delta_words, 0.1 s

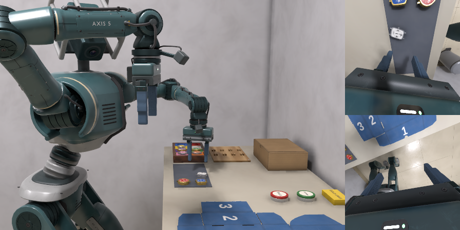R -58 133 823, 0 100 0, -12 0 -99, 110. L 97 386 1329, 0 100 0, -96 0 27, 53. Base. Camera 1246, 0 16 99, 100 1 0

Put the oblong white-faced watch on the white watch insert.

L right 9 down 4 near 40 cw 2
